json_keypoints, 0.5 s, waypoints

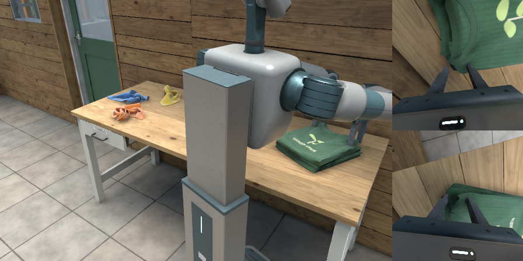R 695 -121 864, -7 1 -100, -99 15 7, 58. L 745 103 865, -7 1 -100, -99 15 7, 58. Base. Camera -713 -669 1648, 54 70 -47, 78 -63 -3
{"right": {"points": [703.2, -122.7, 983.3, 733.3, -127.2, 860.8, 656.2, -115.7, 866.4]}, "left": {"points": [753.0, 101.4, 985.1, 706.5, 109.0, 868.0, 783.6, 97.2, 862.7]}, "base": [0.0, 0.0, 0.000]}

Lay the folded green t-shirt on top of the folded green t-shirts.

{"right": {"points": [692.8, -131.5, 1046.1, 727.1, -140.0, 924.9, 651.1, -122.0, 927.3]}, "left": {"points": [743.1, 110.1, 1047.8, 701.3, 119.4, 929.1, 777.3, 101.6, 926.6]}, "base": [-0.2, 0.5, 0.000]}
